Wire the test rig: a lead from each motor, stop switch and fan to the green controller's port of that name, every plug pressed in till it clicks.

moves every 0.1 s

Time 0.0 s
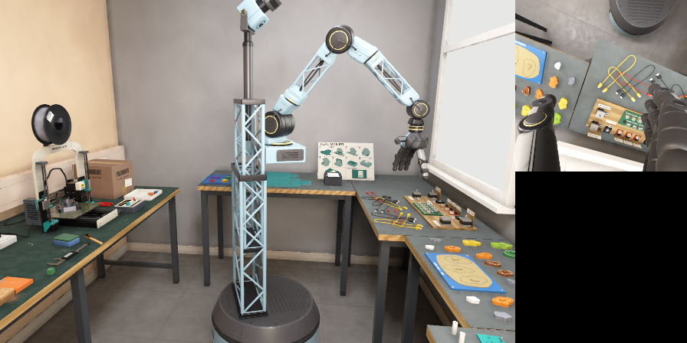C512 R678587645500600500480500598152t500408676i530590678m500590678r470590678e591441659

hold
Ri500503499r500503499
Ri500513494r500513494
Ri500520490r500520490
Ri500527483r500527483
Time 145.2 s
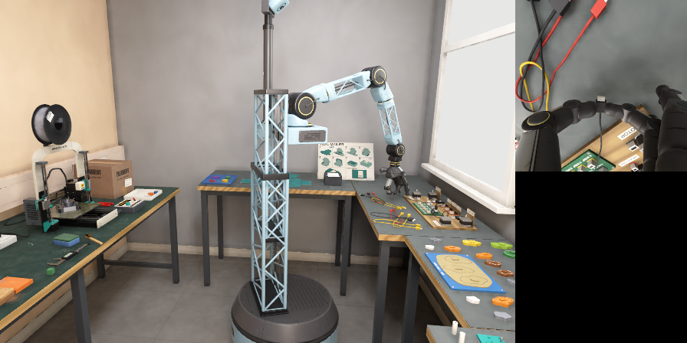C512 R709652773502600496582500557011t500481657i530600674m500515659r470597675e662477760

R494500512502498500500i500495502r500497501
R490500522503496499500i500495502r500498501
R488503528504493499500
R487508529504492499500
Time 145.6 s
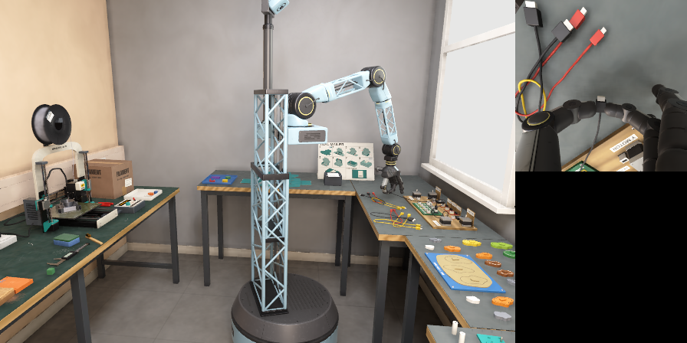C512 R705653783503600501578497563011t500481657i530595676m500515659r470595676e662477761

R492516517503495499500
R497519506t500504498m500492497
R500512500t500501499m500498499
Rt500499500m500501500
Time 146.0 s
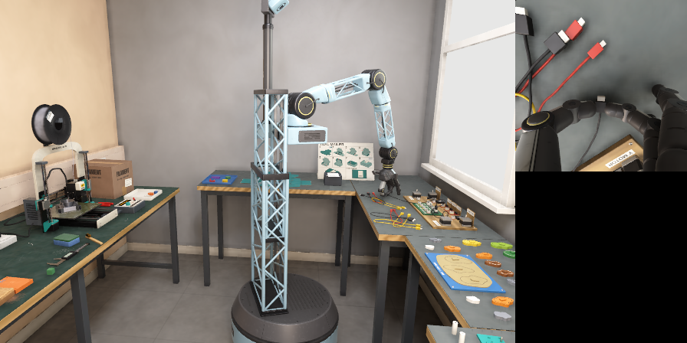C512 R704658786506600505576493565013t500480657i530595676m500516660r470595676e663481762

hold
Rt500499500
Rt500499500m500500499
Rt500496500m500503500
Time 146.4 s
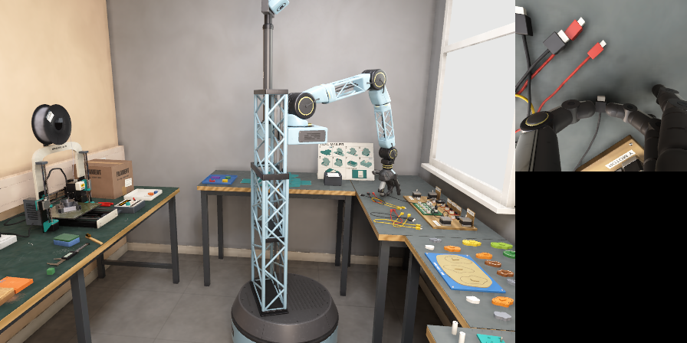C512 R704658786506600505576492565015t500479658i530595676m500517659r470595676e663481762

Rt500495500m500505500
Rm500504500
Rt500499500m500502500
hold
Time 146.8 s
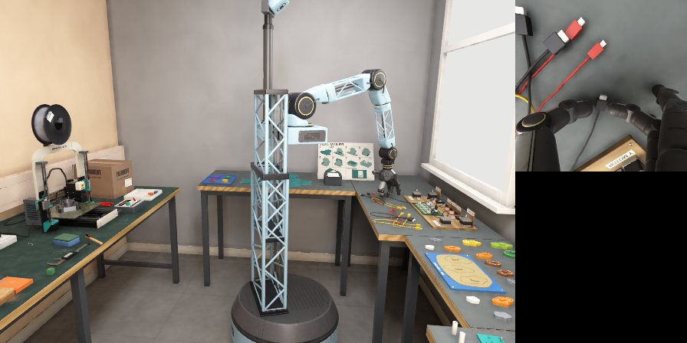C512 R704658786506600505576492565023t500475657i530595676m500522660r470595676e663481762

hold
R501502500
R501498500
R501492500
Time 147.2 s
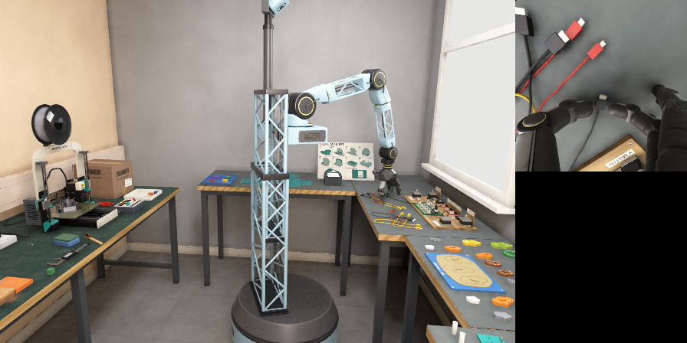C512 R704658786505600505576493565023t500475657i530594676m500522660r470595676e663481762

R500483500
R500476500i500509496r500508496
R500476499i500516491r500517491
R500481499i500517491m500501500r500517491
